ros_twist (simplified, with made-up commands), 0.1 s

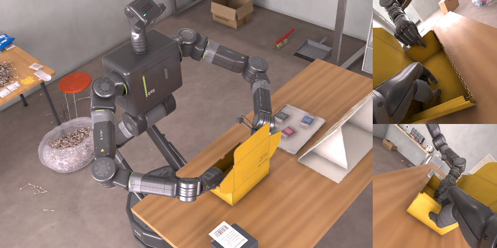R 490 -105 63, -3 36 -93, -10 93 36, 2, tips 17 34 123, 16 57 124, 6 45 63, -10 43 57, -22 42 51. L 504 52 18, 0 -2 -100, -10 100 -2, 6, tips 15 -32 124, 15 -62 125, 6 -44 74, -10 -40 66, -21 -39 60. Base. Camera 1311 -856 1381, -59 46 -66, 69 71 -11

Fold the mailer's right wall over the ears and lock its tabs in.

right_twist: {linear: {x: -0.001, y: 0.001, z: -0.022}, angular: {x: -0.49, y: -0.04, z: 0.00}}
right_gripper: {position: 0.001}
right_thumb: {thumb_x: -0.010, thumb_y: -0.030, thumb_z: 0.010}
right_index: {index_x: -0.010, index_y: 0.027, index_z: 0.019}
right_middle: {middle_x: 0.000, middle_y: 0.000, middle_z: 0.000}
right_ring: {ring_x: 0.000, ring_y: 0.000, ring_z: 0.000}
right_little: {little_x: 0.000, little_y: 0.000, little_z: 0.000}
left_twist: {linear: {x: 0.000, y: 0.000, z: 0.000}, angular: {x: 0.00, y: 0.00, z: 0.00}}
left_gripper: {position: 0.017}
left_thumb: {thumb_x: 0.010, thumb_y: 0.000, thumb_z: 0.000}
left_index: {index_x: 0.000, index_y: 0.000, index_z: 0.000}
left_middle: {middle_x: 0.000, middle_y: 0.000, middle_z: 0.000}
left_ring: {ring_x: 0.000, ring_y: 0.000, ring_z: 0.000}
left_little: {little_x: 0.000, little_y: 0.000, little_z: 0.000}
cmd_vel: {linear: {x: 0.000, y: 0.000}, angular: {z: 0.00}}
